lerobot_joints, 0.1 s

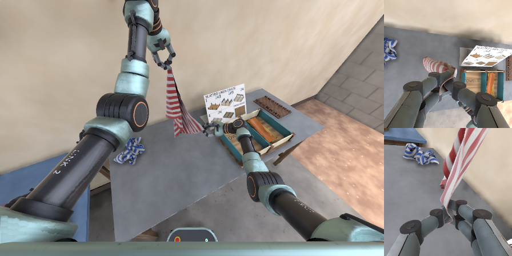R joints 34 2 53 59 -68 -17, 674 -75 226, 36 78 -51, 90 -16 40, 0, tips 0 -4 145, 12 2 147, -12 1 146. L joints 82 -11 54 1 -113 129, 712 108 618, 37 -12 -92, 41 -87 28, 0, tips 0 2 144, 12 -2 147, -12 1 146. Torso joints 872. Base. Head 0 48. Camera 131 0 852, 67 0 -74, 0 -100 0
{"right_j1.pos": 33.8, "right_j2.pos": 2.1, "right_j3.pos": 53.4, "right_j4.pos": 59.4, "right_j5.pos": -68.1, "right_j6.pos": -17.2, "right_grip.pos": 0, "right_thumb_x.pos": 0.0, "right_thumb_y.pos": -3.7, "right_thumb_z.pos": 145.3, "right_index_x.pos": 11.5, "right_index_y.pos": 2.4, "right_index_z.pos": 147.1, "right_middle_x.pos": -11.5, "right_middle_y.pos": 0.5, "right_middle_z.pos": 146.2, "left_j1.pos": 82.1, "left_j2.pos": -11.1, "left_j3.pos": 53.9, "left_j4.pos": 1.3, "left_j5.pos": -113.3, "left_j6.pos": 129.4, "left_grip.pos": 0, "left_thumb_x.pos": 0.0, "left_thumb_y.pos": 2.4, "left_thumb_z.pos": 143.6, "left_index_x.pos": 11.5, "left_index_y.pos": -2.5, "left_index_z.pos": 146.7, "left_middle_x.pos": -11.5, "left_middle_y.pos": 1.0, "left_middle_z.pos": 145.9, "t1.pos": 872.0, "forward.pos": 0.0, "left.pos": 0.0, "turn_left.pos": 0.0, "pan.pos": 0.0, "tilt.pos": 48.0}

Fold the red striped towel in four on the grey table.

{"right_j1.pos": 33.5, "right_j2.pos": 3.0, "right_j3.pos": 57.3, "right_j4.pos": 56.9, "right_j5.pos": -70.9, "right_j6.pos": -20.1, "right_grip.pos": 0, "right_thumb_x.pos": 0.0, "right_thumb_y.pos": 25.7, "right_thumb_z.pos": 124.8, "right_index_x.pos": 11.5, "right_index_y.pos": -22.7, "right_index_z.pos": 132.0, "right_middle_x.pos": -11.5, "right_middle_y.pos": -21.7, "right_middle_z.pos": 132.9, "left_j1.pos": 78.9, "left_j2.pos": -10.4, "left_j3.pos": 59.3, "left_j4.pos": 1.1, "left_j5.pos": -113.4, "left_j6.pos": 120.3, "left_grip.pos": 0, "left_thumb_x.pos": 0.0, "left_thumb_y.pos": -22.7, "left_thumb_z.pos": 126.6, "left_index_x.pos": 11.5, "left_index_y.pos": 21.2, "left_index_z.pos": 132.7, "left_middle_x.pos": -11.5, "left_middle_y.pos": 21.0, "left_middle_z.pos": 132.9, "t1.pos": 872.0, "forward.pos": 0.0, "left.pos": 0.1, "turn_left.pos": 0.0, "pan.pos": 0.0, "tilt.pos": 48.0}
